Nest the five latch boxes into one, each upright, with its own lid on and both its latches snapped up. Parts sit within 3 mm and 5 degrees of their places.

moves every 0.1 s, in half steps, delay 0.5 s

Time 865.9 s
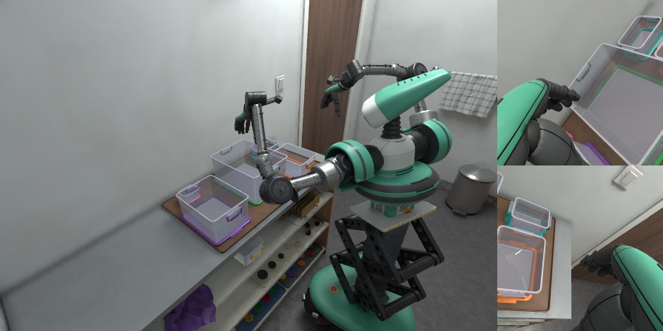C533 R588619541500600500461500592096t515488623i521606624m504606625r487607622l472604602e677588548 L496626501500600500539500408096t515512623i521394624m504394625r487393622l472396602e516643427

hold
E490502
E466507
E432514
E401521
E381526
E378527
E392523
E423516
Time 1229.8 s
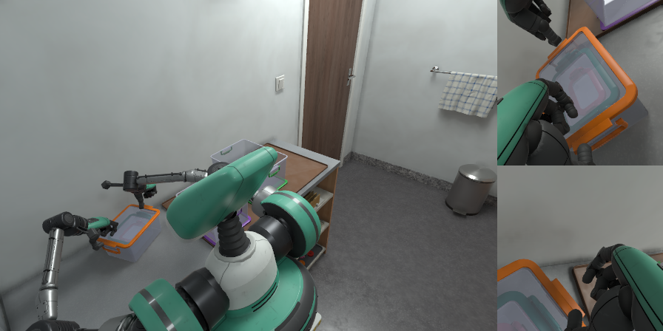C533 R378682469494600504493496600022t517521606i517572607m506543574r490540566l479539560e469636440 L358684419493600503464501407021t517478607i517428608m506456574r490459566l479461559e376663321

hold
B500496500
B499484500
B498470501
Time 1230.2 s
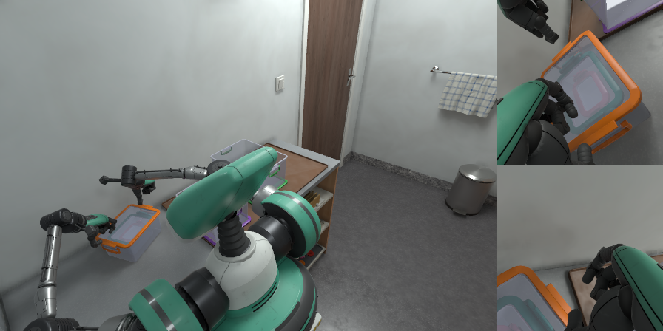C533 R378678469494600504493496600022t517521606i517572607m506543574r490540566l479539560e469635440 L358683419493600503465501407021t517478607i517428608m506456574r490459566l479461560e376662322

B497460502
B497459501
B497468500
R497500494500500500500 B499484500
hold
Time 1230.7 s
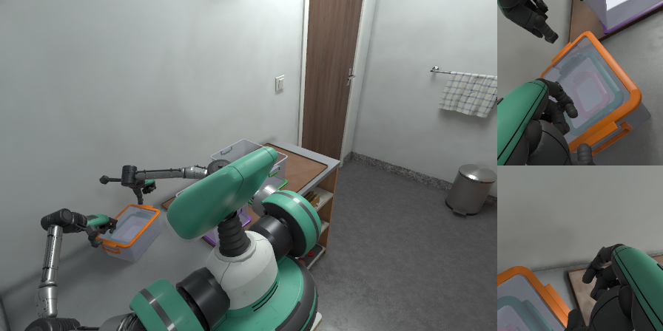C533 R379678470494600504493495600022t517521606i517572607m506543574r490540566l479539560e473635444 L360683420494600504465501406021t517478607i517428608m506456574r490459566l479461560e381663325

hold
hold
R503498503
hold
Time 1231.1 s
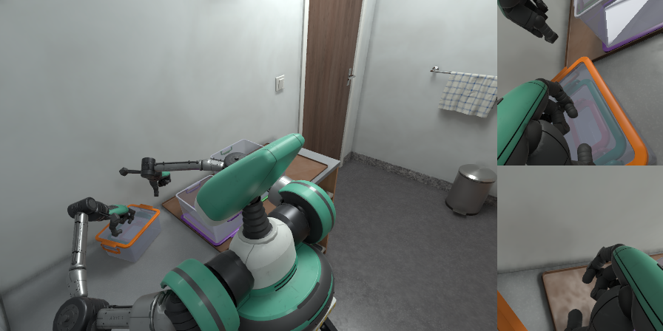C533 R393678482493600503493496600022t517521606i517572607m506543574r490540566l479539560e484635453 L374682433493600503465500406021t517478607i517428608m506456574r490459566l479461560e391662334

hold
hold
hold
hold
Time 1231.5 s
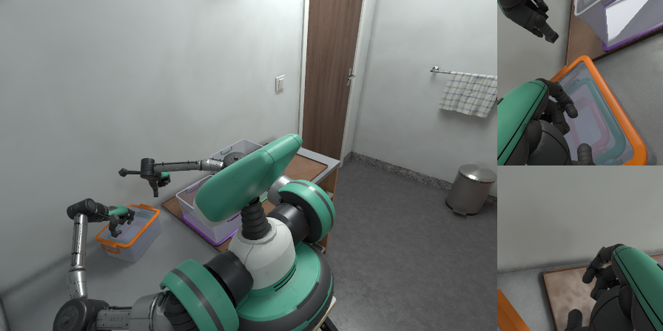C533 R391679480494600504492496600022t517521606i517572607m506543574r490540566l479539560e483635453 L372683430493600503465501406021t517478607i517428608m506456574r490459566l479461560e391662334

hold
L501496501
L500492500
L500490500
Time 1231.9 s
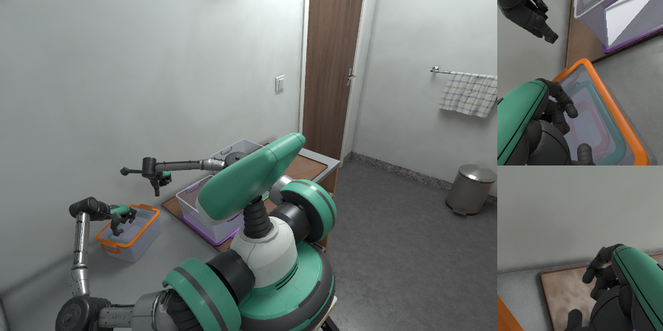C533 R391678481494600504492496600022t517521606i517572607m506543574r490540566l479539560e483635453 L373683431493600503465501406021t517478607i517428608m506456574r490459566l479461560e391662334

L501490499
L501492499
L500492500
hold
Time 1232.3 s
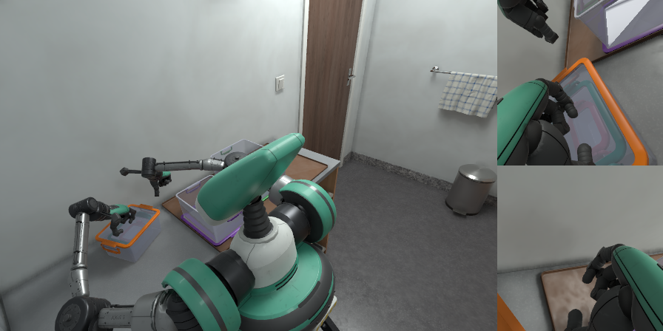C533 R392678481494600504492496600022t517521606i517572607m506543574r490540566l479539560e483635453 L373682431493600503465501406021t517478607i517428608m506456574r490459566l479461560e391662334

hold
hold
Lt500501501i500499502
Lt501505508i499493510
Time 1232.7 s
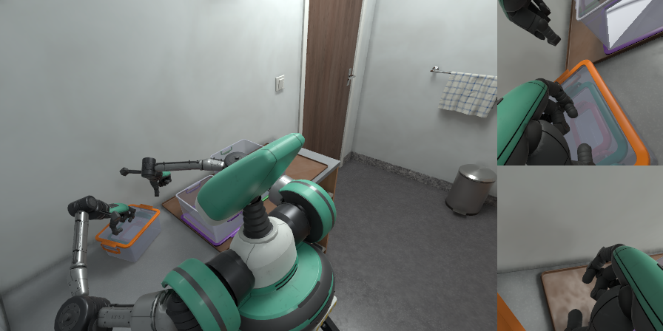C533 R391678481494600504492496600022t517521606i517572607m506543574r490540566l479539560e483635453 L373681431493600503465501406021t517478607i517428608m506456574r490459566l479461560e391662334

Lt502517516i498480517
Lt500527516i499473514
Lt500528508i500479506
Lt498518502i501488500
Lt498508499i501494499
Lt498503499i500497499
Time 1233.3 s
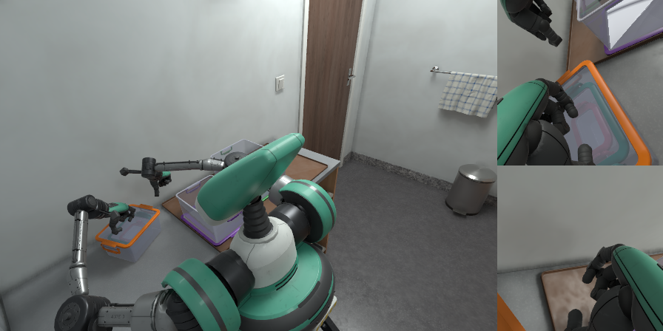C533 R391678481494600504492496600022t517521606i517572607m506543574r490540566l479539560e483635453 L373680431493600503465501406026t517481611i516423614m506456574r490459566l479461560e391662335

hold
Rt500500501i500501502
Rt500495509i498507511 Li500497499
Rt501484516i498520516
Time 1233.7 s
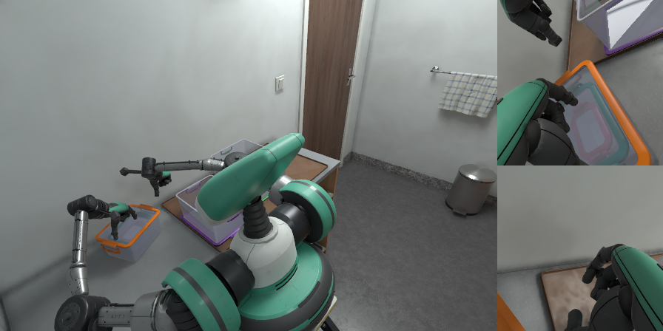C533 R391678481494600504492496600022t517521606i517572607m506543574r490540566l479539560e483635453 L373680431493600503465501406069t517511624i515396624m506456574r490459566l479461560e391662335

Rt499473516i499527514
Rt501473508i501521506
Rt498481501i501511500
Rt498491499i500505499
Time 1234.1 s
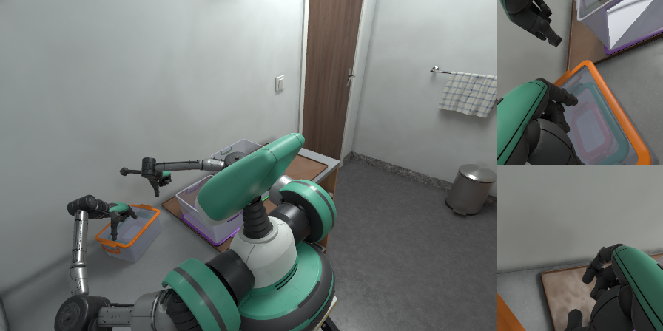C533 R391678481494600504492496600022t517521607i517573609m506543574r490540566l479539560e483635453 L373680431493600503465501406069t515512623i515399625m506456574r490459566l479461560e391662335

hold
hold
hold
hold
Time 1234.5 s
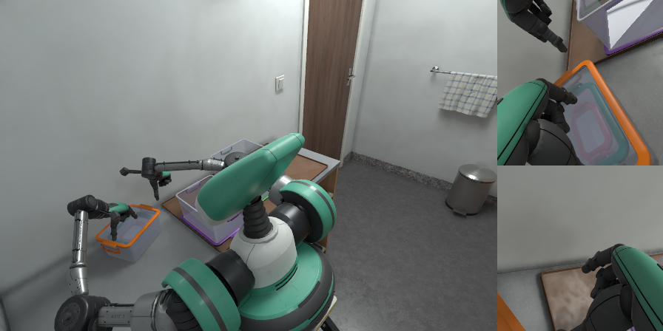C533 R391678481494600504492496600064t517493624i515602625m506543574r490540566l479539560e483635453 L373680431493600503465501406071t515512623i515396624m506456574r490459566l479461560e391662335

hold
hold
hold
hold
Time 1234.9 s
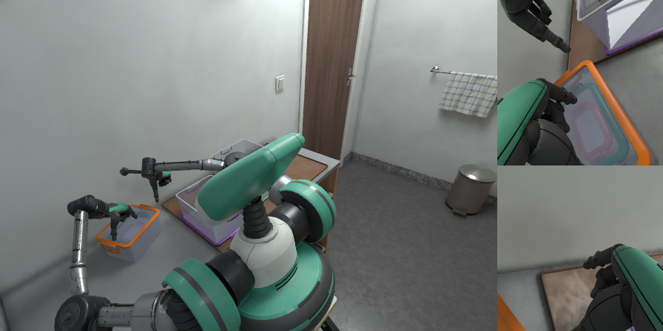C533 R391678481494600504492496600072t515488623i515606623m506543574r490540566l479539560e483635453 L373680431493600503465501406071t515512623i515396624m506456574r490459566l479461560e391662335

hold
R500500500500498500500t500504501i500496501 L500498497501496499500t500497501i500501500
R499500499499494501500t500503501i500497501 L497496494500492497500
R497500497497490503500 L493496493501484496500i500501500
R497500497496486504500 L492494491504478493500
R494502497496482504500 L490494487504472490500
R493502496496478507500 L488492484506468489500
R492502497494476508500 L486494483504466487500
R492502497493472507500 L488494484504466487500
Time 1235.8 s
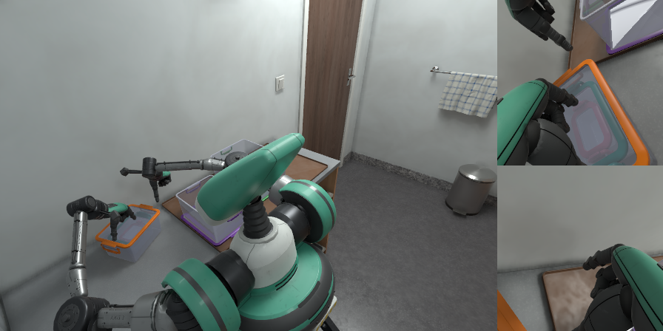C533 R391679481493600502488497599068t515490624i515603624m506543574r490540566l479539560e484635454 L372680430495600504471502404066t515510624i515401626m506456574r490459566l479461560e390662333

R492502497493472507500 L488494484506464489500
R490502496493472507500 L486494483506464489500
R490502496494472508500 L488496484504466487500
R490504496494472508500 L488498484504466487500
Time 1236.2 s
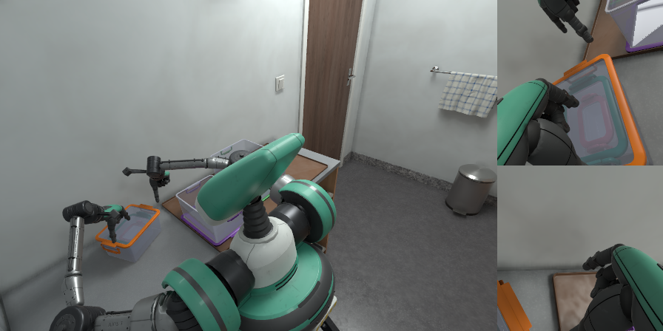C533 R389679480488599497474499596067t515491624i515603624m506543574r490540566l479539560e488636458 L369679428502600507493507400065t515509624i515402626m506456574r490459566l479461560e390663327

R492504497493474507500 L488498484506464489500
R490502496493474507500 L489500483504464490500
R492502497493474507500e511508509 L488500481504466490500
R492502497493472507500e510508507 L486502483504466487500
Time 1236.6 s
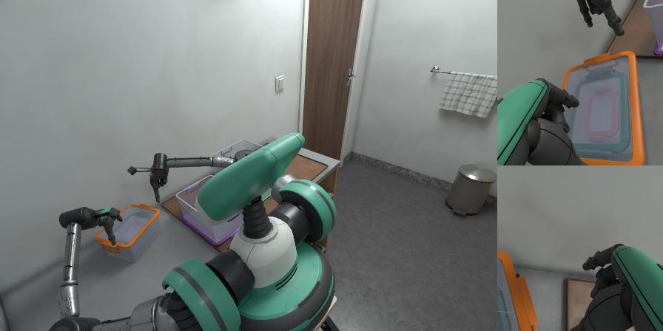C533 R387680478485598490454502589067t515491624i515603624m506543574r490540566l479539560e492638462 L367678424508599512520510403065t515509624i515402626m506456574r490459566l479461560e391663320

R490502496494472508500 L488500484504466487500
R490504496493472510500 L488502484504466487500
R490504496493474507500 L489504483506466489500e503492477
R490504498493474507500 L489506483506464489500
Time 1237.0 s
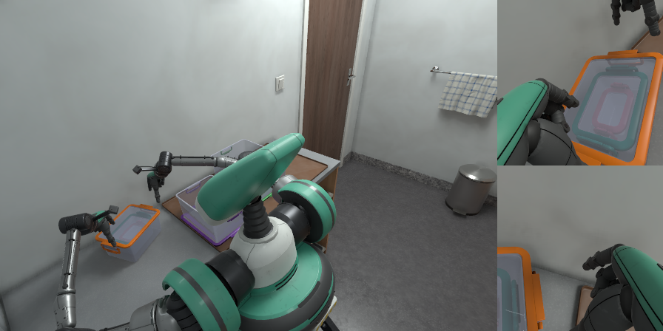C533 R385680477483597482437504578067t515491624i515603624m506543574r490540566l479539560e495641465 L364678421512598519545511412065t515509624i515402626m506456574r490459566l479461560e392663314

R489504494493472507500 L489508483504464487500
R490504496493472507500 L489510483504466487500
R490504496494474508500 L488512484503466489500
R492502497494476508500 L488512484504466490500
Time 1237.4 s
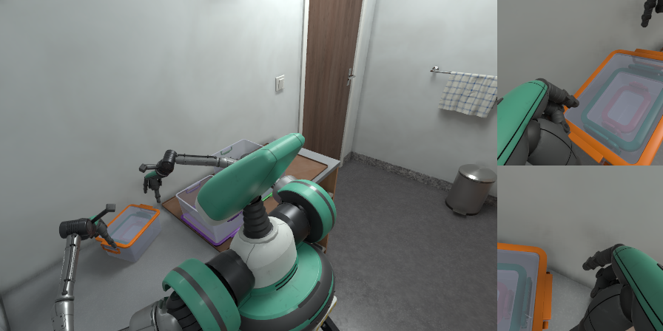C533 R383681476482595474423503563067t515491624i515603624m506543574r490540566l479539560e495644465 L362678418515595526567509427065t515509624i515402626m506456574r490459566l479461560e393663309

R493502496494480506500 L492510486504470490500
R494500497496484504500 L493510487503474492500
R496500499497488503500 L494506491502482493500
R499502499499492501500 L497504494501488496500
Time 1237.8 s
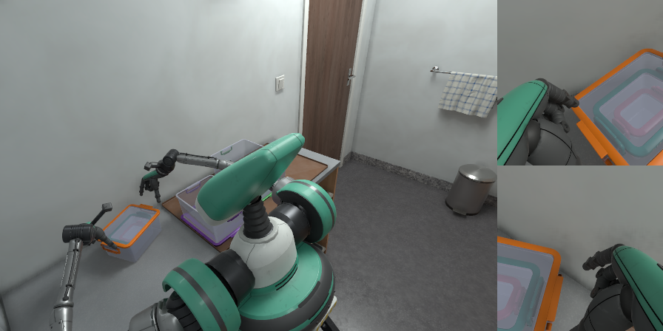C533 R380682475484592465412502547067t515491624i515603624m506543574r490540566l479539560e493647463 L359680415516593534584505447065t515509624i515402626m506456574r490459566l479461560e393662306

hold
R500500500
R500498500
hold
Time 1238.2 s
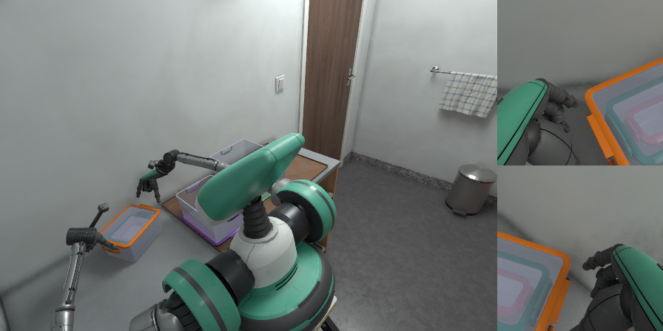C533 R379682475485591460406500535067t515491624i515603624m506543574r490540566l479539560e489648460 L357682413515591539593501464065t515509624i515402626m506456574r490459566l479461560e394663304

hold
hold
R499508499 L500508503
R499520499 L501518504500498500500
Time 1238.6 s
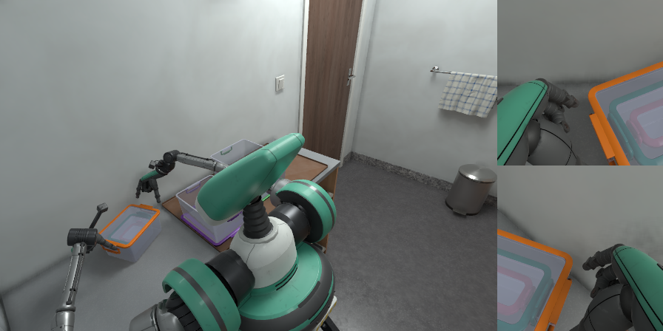C533 R379682474486591460406500534067t515491624i515603624m506543574r490540566l479539560e489649459 L357682412514591540594500466065t515509624i515402626m506456574r490459566l479461560e394663304

R497534500500498500500 L501532504
R497542500 L501540504
R496544496 L503544506
R496542490 L504540510
R495528486 L505528514
R495518483 L507516516
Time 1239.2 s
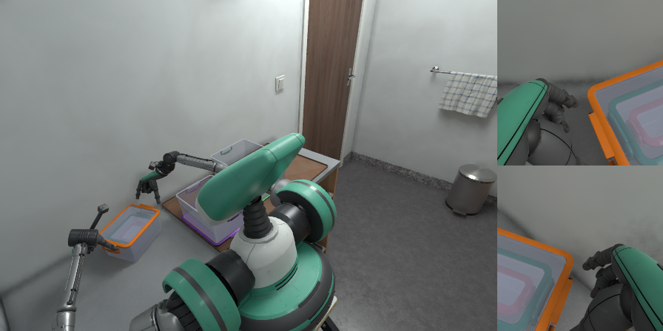C533 R379685474486591460406500534067t515491624i515603624m506543574r490540566l479539560e488650459 L357685413514591540594500467065t515509624i515402626m506456574r490459566l479461560e394664304

R496506484 L505506514
R497502489 L504502510
L503498506i500495498
Li500494498
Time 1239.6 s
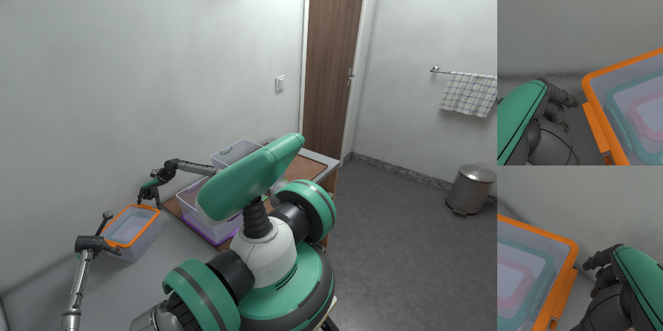C533 R378694473486591460406500533067t515491624i515603624m506543574r490540566l479539560e488654458 L358694415514591540594500467065t515509624i515402626m506456574r490459566l479461560e395667305

Li500494498
Li500494498
Li500497499
hold
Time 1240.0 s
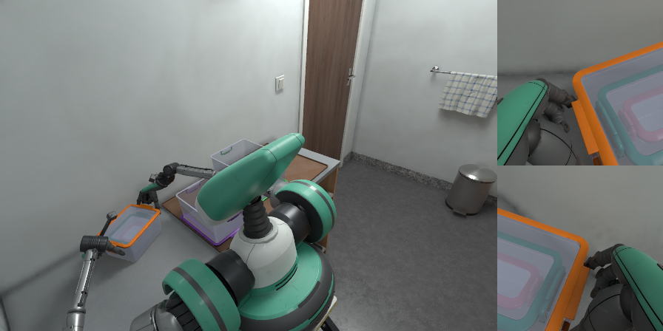C533 R377696470486591460406500533067t515491624i515603624m506543574r490540566l479539560e488655458 L358695417514591540594500467065t515509624i515401626m506456574r490459566l479461560e395668307

Rt500506501i500492501 Lt500492501i500505501
hold
Rt500506500i500493500 Li500503500
Rt500504500i500496500 Lt499497501i500498500
Ri499500500 Lt500492502i500502501m500500498r500500498l500500498
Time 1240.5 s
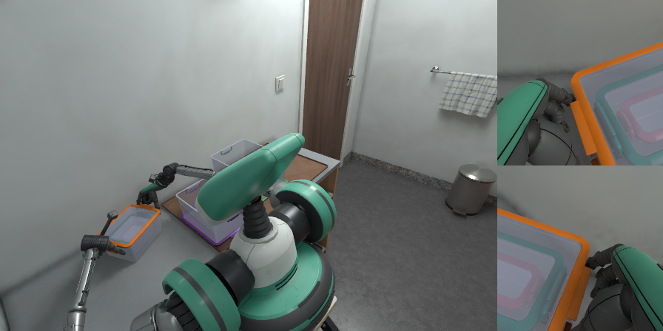C533 R377696470486591460406500533067t515491624i515603624m506543574r490540566l479539560e488655458 L359695418514591540594500467067t515509624i515398625m506456574r490459566l479461560e395668307

Ri500497500 Lm500500497r500500497
Rt499505501i500492501m500500499r500500498l500500498 Li500504501m500500497l501500497
Rt500506501i501491501m500500497r500500497l501500497 Lt500494501m500500497r500500497l501500497
R501498501t500508501i500491501 Lm500500497r500500497
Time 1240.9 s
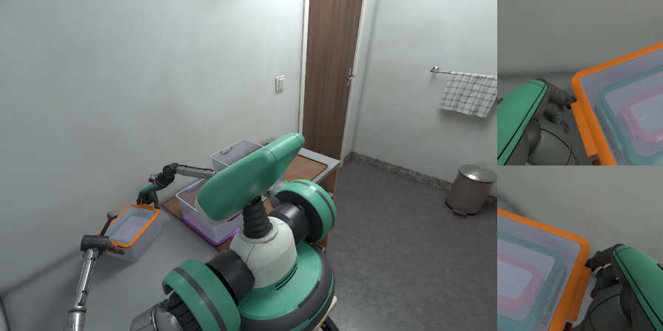C533 R377696470486591460406500533056t515498625i515595625m506543574r490540566l479539560e488655458 L358695417514591540594500467061t515505624i515403626m506456574r490459566l479461560e395668307

R503498506m500500497r500500497l501501497 L499500496m500500497l500500497
R504496510m500500497r500500497 L496498490m500500497r500500497
R505494511m500500497l500500498 L496496487m500500497l500499498
R505492511i501492501m500500497r500500497l500500498 L496492487t498496500m500500497r499499498
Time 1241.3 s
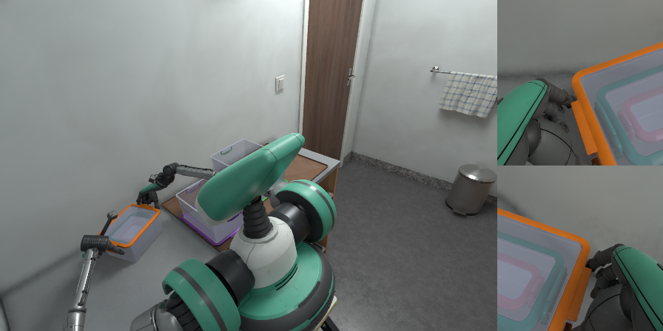C533 R377696470486591460406500533055t515498625i515593625m506543573r490540565l479539558e488655458 L359695417514591540594500467059t515503625i515403626m506456571r490460563l479461557e395668307

R505490511 L497490489m500499498r499499498l500499499
R504486510m500500497r500501498l500501498 L497488489l500499499
R504484507 L497488491t499497500i500503500m500499499r500499499
R503484503 L497486494l500499499
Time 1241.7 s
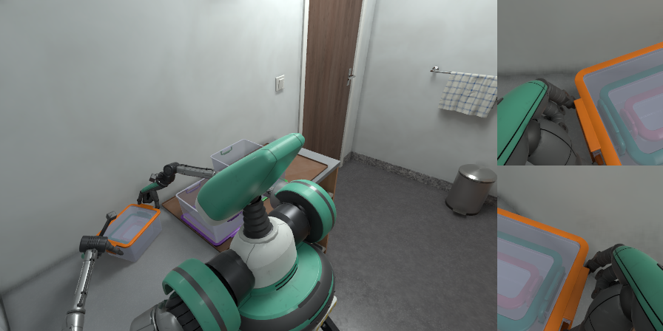C533 R377696472486591460406500533054t516499625i514593625m506543569r490540561l479540555e488655458 L358695416514591540594500467055t516501625i515404627m506456567r491460560l479461554e395668306

R503486503m500501499r499501499l500501499 L500486497r500499499e497488497
R501490501 L501490499t500495501i500504501
hold
Lt500495500
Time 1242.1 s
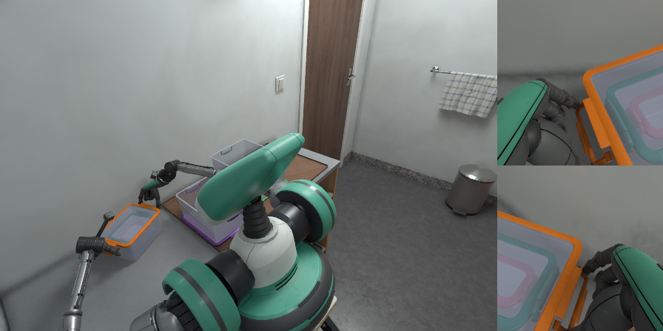C533 R378693474486591460406500533054t516499625i515593625m507543565r490541559l479540553e488654458 L357693414514591540594500467055t515500625i515405627m506455565r490459558l479460553e395666304

hold
hold
Rt499504500i500496500 Lt500498500i500502500
Rt501500500i500499500 Lt500500501i500501500
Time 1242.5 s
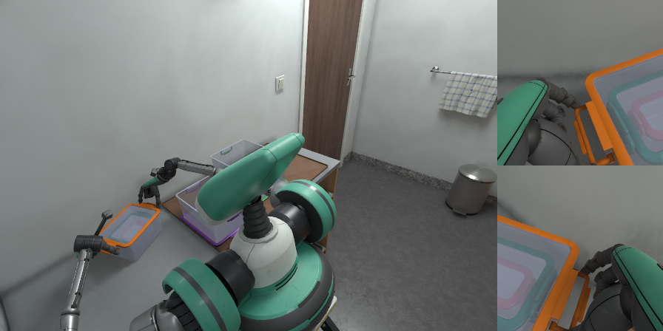C533 R378692474486591460406500533055t516499625i515593626m506544564r490542558l478541552e488653458 L357691414514591540594500467055t515500625i515405627m506455564r490458557l478459552e395665304

Rt500499500i500501500 Lt500501501i500499500
Rt500498500i500502500 Lt500502501i500498500
Rt500498500i500502500 Lt500502500i500498499
Rt500497500i500503500 Lt500504499i500498499m500500501r500500501l500500501
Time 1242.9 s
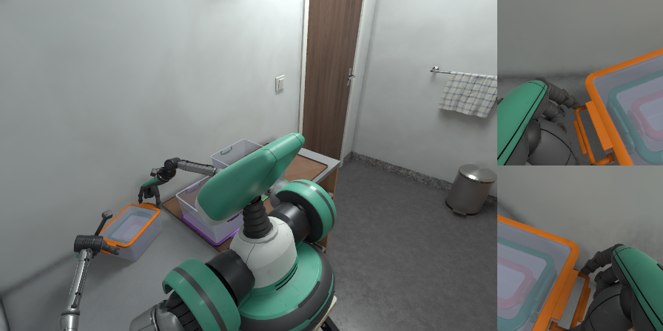C533 R378692474486591460406500533055t516499625i515593625m506544564r490542558l478541552e488653458 L357691414514591540594500467055t515500625i515405627m506455564r490458557l478459552e395665304

Rt500494499i501508499m500499504r500500502l500499502 Lt500505499i500497499m500501505r500501504l500501504
Rt499496500m500500506 L500498500i500495499
Rm500500506r501497504l501498504 Li500494498l501501502
Rm500500506r501497504 Lt500501500i500495499m500500502r500500502l500500501
